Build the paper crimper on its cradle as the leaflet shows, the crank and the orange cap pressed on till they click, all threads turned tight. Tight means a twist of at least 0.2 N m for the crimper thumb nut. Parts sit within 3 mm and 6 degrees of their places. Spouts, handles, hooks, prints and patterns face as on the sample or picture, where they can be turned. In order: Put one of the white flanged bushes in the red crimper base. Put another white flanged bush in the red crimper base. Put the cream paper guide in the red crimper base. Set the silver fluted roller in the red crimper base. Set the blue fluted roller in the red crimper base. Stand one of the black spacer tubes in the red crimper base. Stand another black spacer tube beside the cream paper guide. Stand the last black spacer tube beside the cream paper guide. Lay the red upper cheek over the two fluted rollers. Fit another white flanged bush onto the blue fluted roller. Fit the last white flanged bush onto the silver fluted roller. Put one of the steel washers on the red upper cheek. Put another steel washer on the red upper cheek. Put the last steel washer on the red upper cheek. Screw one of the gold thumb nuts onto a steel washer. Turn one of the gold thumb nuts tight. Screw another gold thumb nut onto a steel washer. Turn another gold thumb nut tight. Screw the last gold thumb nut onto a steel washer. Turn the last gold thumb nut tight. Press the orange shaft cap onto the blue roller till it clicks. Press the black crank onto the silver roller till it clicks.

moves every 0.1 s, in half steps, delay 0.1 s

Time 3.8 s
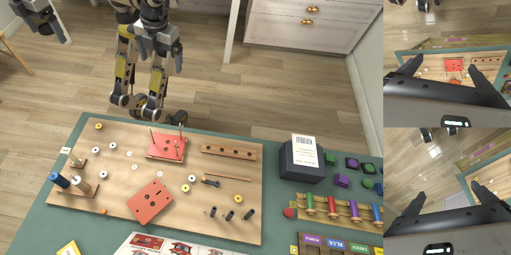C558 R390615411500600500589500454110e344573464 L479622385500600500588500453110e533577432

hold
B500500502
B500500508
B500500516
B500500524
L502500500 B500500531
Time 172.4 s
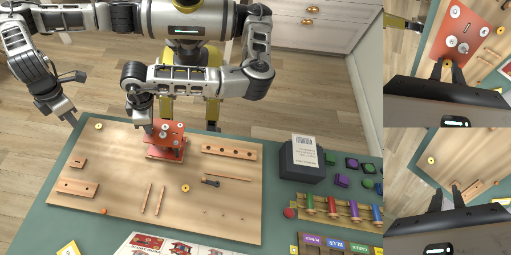C558 R413644348500600500571500430024e376599409 L469653347500600500500500400022e541605352

L500500500500534500500
hold
hold
L500500500500520500500
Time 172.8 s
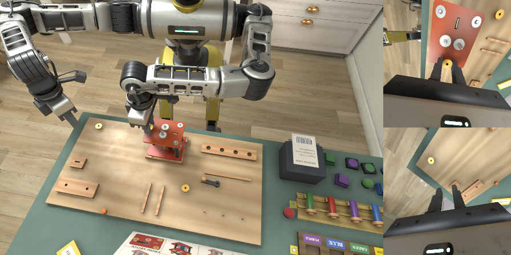C558 R413644348500600500571500430024e376599409 L469653347500600500480500402022e541605352

L500500500500540500500
L500500500500550500500
L500500500500550500500
L500500500500550500500e500496500
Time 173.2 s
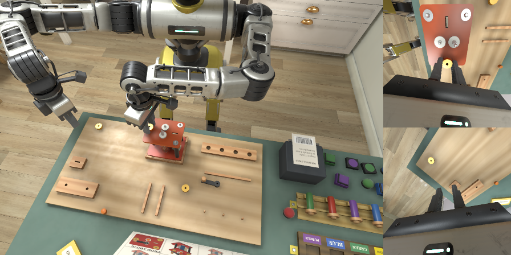C558 R413644348500600500571500430024e376599409 L469653347500600500453500412022e541606352

L500500500500548500500
L500500500500548500500
L500500500500546500500
L500500500500530500500
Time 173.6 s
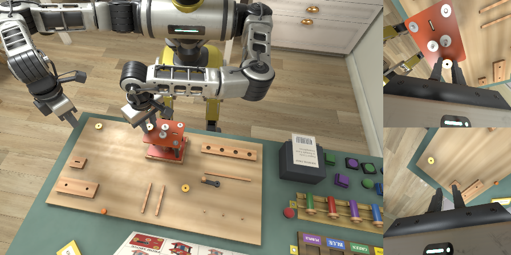C558 R413644348500600500571500430024e375599409 L469653347500600500425500434022e541606352

hold
hold
L500500500500520500500
L500500500500542500500
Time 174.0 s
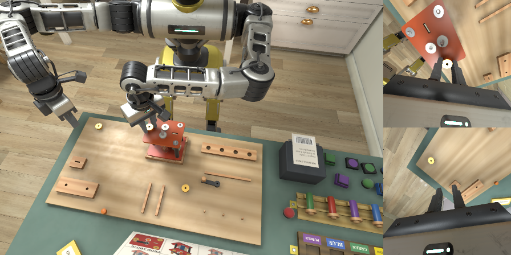C558 R413644348500600500571500430024e375599409 L469653347500600500417500445022e540606352

L500500500500550500500
L500500500500550500500
L500500500501550502500
L500500500501550502500e500494500
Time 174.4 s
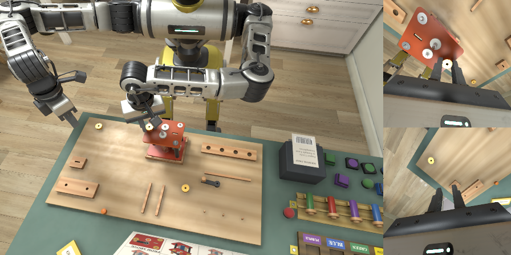C558 R413644348500600500571500430024e375599409 L469653347500600500404500473022e540607352

L499500498500552500500
L499500498498550501500
L499500498498532501500
hold
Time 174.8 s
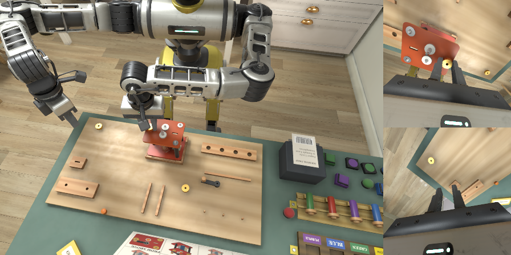C558 R413644348500600500571500430024e376599409 L469653347500600500400500508022e541606352

hold
L500500500500504500510
hold
hold
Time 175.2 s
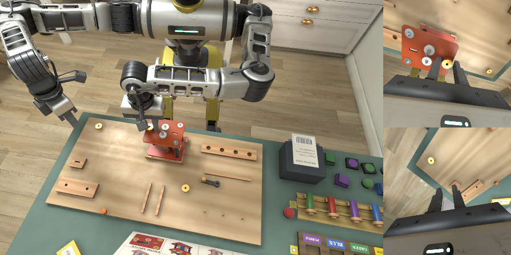C558 R413644348500600500571500430024e376599409 L469653347500600500400500509032e541606352

hold
L500500500500494500500
L500500500500458500500
L500500500500418500500
L500500500500398500500
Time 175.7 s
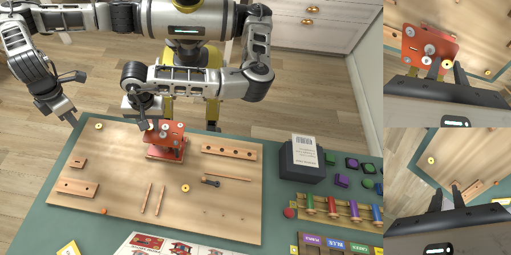C558 R413644348500600500571500430024e376599409 L469653347500600500400500498032e541607352

L500500500500396500500e504492501
L500500500500396500500
L499496498500402500500
L499478498500434500500
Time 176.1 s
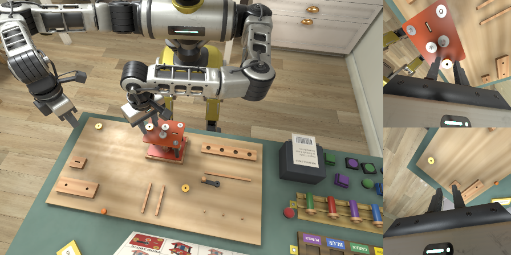C558 R413644348500600500571500430024e376600409 L469653347500600500429500430032e541605352

L503454497500468500511
L511440487500476500500
L521440471500470500500
L534460451502466499500
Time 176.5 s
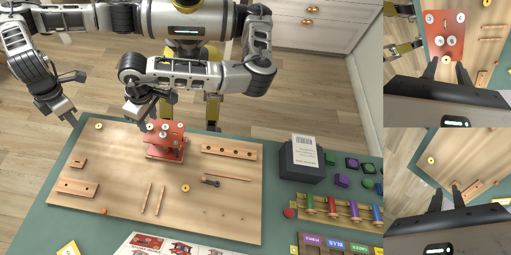C558 R413644348500600500571500430024e376600409 L470645346500600500458500409043e541601353

L546486433502466499500e532488497
L554506423500468500500
L556516418498468501500
L556528418500466500500
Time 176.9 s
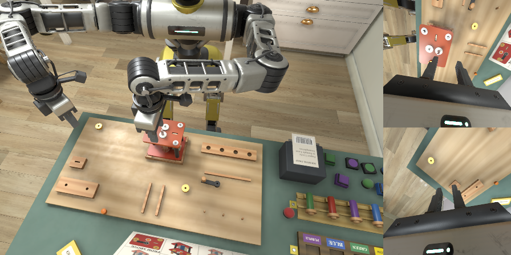C558 R413644348500600500571500430024e376600409 L479640333500600500482500402043e547599352

L555536423499466498500
L548548433499466498500
L540556441500466500500
L533566454498466501500
